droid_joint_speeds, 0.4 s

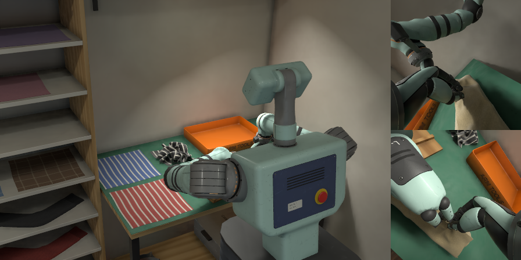R joints 43 51 -27 102 93 -116 73, 493 -267 52, -43 -4 -90, 90 7 -43, 0, tips 12 33 105, 18 39 105, 4 39 106. L joints 71 10 -69 67 114 -24 -47, 474 -228 52, 4 -53 -85, -7 84 -53, 1, tips 12 -32 104, 18 -46 105, 3 -47 105. Torso joints 197. Base. Camera -789 782 1013, 78 -44 -44, -49 -87 2

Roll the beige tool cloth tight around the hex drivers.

[0.00, 0.00, 0.00, 0.00, 0.00, 0.00, 0.00, 1.00, 0.000, 0.000, 0.000, 0.000, 0.000, 0.000, 0.000, 0.000, 0.000, -0.02, -0.01, 0.01, -0.01, 0.00, -0.01, -0.02, 0.98, 0.000, 0.000, 0.000, 0.000, 0.000, 0.000, 0.000, 0.000, 0.000, 0.000, 0.000, 0.000, 0.000]
